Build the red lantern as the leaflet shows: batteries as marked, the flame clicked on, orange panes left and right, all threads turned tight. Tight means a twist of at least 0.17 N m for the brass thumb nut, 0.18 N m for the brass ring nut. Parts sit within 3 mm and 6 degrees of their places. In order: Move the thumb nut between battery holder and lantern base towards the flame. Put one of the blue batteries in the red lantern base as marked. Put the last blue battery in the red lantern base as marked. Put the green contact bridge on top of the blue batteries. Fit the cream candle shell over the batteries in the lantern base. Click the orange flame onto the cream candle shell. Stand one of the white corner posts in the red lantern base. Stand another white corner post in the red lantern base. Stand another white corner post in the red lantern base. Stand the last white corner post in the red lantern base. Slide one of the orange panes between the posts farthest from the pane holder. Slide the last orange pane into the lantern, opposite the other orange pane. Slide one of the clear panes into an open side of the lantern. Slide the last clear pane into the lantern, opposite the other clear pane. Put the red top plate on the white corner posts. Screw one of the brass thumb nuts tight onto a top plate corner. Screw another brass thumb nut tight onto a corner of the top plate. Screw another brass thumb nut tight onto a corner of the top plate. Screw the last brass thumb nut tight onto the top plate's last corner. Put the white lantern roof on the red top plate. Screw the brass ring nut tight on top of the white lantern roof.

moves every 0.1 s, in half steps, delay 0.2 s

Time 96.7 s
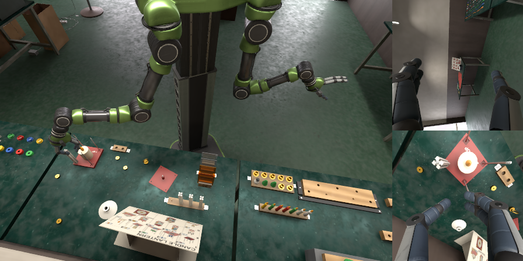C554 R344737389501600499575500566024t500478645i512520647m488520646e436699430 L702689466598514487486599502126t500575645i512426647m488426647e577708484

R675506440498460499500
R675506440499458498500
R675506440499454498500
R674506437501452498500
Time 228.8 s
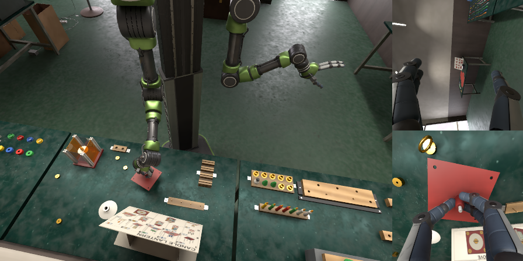C554 R433770372500600500597500475006t500489645i512511646m488513646e451682448 L678664464598514487486599502126t500575645i512426647m488426647e554682482

B482435500
B481433500
B481432500
B481431500
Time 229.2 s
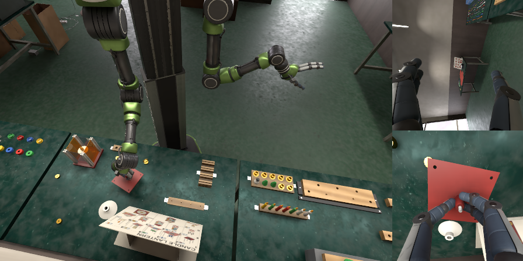C554 R410770369500600500597500476006t500489645i512511646m488513646e424682444 L654664461598514487486599502126t500575645i512426647m488426647e528682479

B481431500
B481432500
B482435500
B483438500
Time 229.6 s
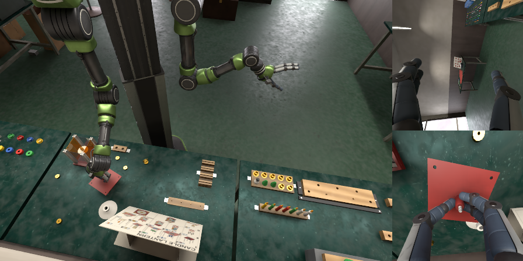C554 R379770365500600500597500476006t500489645i512511646m488513646e393682441 L623664457598514487486599502126t500575645i512426647m488426647e497682475

B484442500
B485447501
B487453500
B488459500
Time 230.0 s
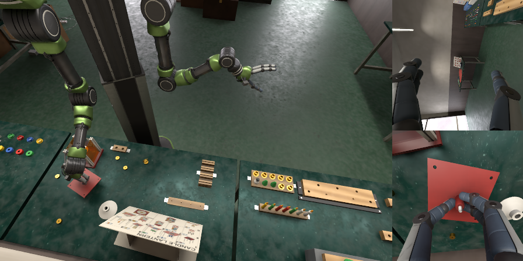C554 R350770362500600500597500476006t500489645i512511646m488513646e365682438 L594664454598514487486599502126t500575645i512426647m488426647e469682472

B490465500
B492472500
B495480500
B497488500
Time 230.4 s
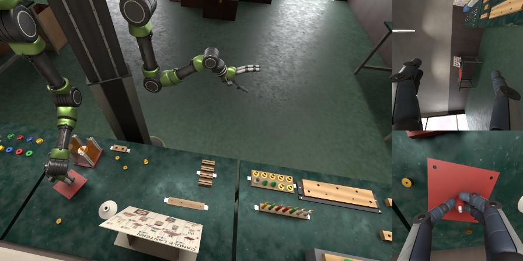C554 R332770360500600500597500476006t500489645i512511646m488513646e346682436 L575663452598514487486599502126t500575645i512426647m488426647e450682470

hold
hold
hold
hold
